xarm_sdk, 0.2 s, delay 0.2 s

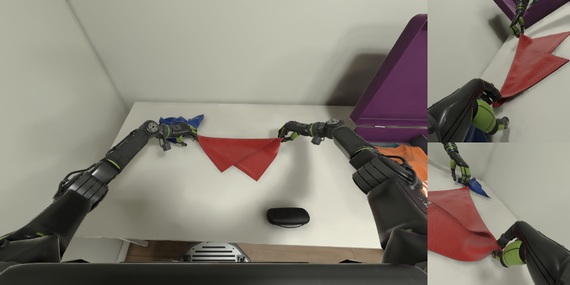R 602 -334 57, 7 29 -95, 71 66 25, 0, tips 15 38 125, 21 50 126, 7 50 126, -13 47 122, -28 49 109. L 600 119 46, 14 -23 -96, -55 79 -27, 43, tips 15 -18 124, 20 -76 125, 4 -76 125, -12 -76 121, -27 -78 109. Base. Head 0 52. Camera 100 -1 675, 61 0 -79, 0 -100 0
right.set_servo_cartesian([602.4, -334.4, 56.7, 165.3, -9.2, 135.0])
right.set_gripper_position(0)
right.move_thumb(14.9, 38.4, 124.7)
right.move_index(21.3, 49.9, 125.5)
right.move_middle(7.3, 49.8, 125.9)
right.move_ring(-12.7, 46.8, 121.5)
right.move_little(-28.1, 48.8, 109.5)
left.set_servo_cartesian([599.6, 119.2, 46.3, -164.3, -0.6, -145.7])
left.set_gripper_position(380)
left.move_thumb(15.1, -18.0, 124.3)
left.move_index(20.5, -75.9, 125.3)
left.move_middle(4.2, -75.9, 125.3)
left.move_ring(-12.2, -75.5, 121.4)
left.move_little(-27.3, -77.9, 109.4)
base.move(0.0, 0.0, 0.0)
head.move(0.1, 51.9)

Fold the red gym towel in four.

right.set_servo_cartesian([602.5, -334.2, 56.6, 165.3, -9.2, 135.1])
right.move_thumb(19.9, 78.5, 102.2)
right.move_index(18.3, 27.0, 113.7)
right.move_middle(4.7, 36.9, 118.6)
right.move_little(-27.9, 49.6, 109.4)
left.set_servo_cartesian([598.2, 121.1, 47.9, -164.3, -0.6, -145.7])
left.set_gripper_position(381)
left.move_thumb(15.1, -17.6, 124.4)
left.move_index(20.7, -76.1, 125.2)
left.move_middle(4.1, -76.7, 124.7)
left.move_ring(-12.2, -75.6, 121.4)
left.move_little(-27.2, -78.1, 109.4)
base.move(-0.1, 0.2, 0.0)
head.move(-0.1, 52.0)
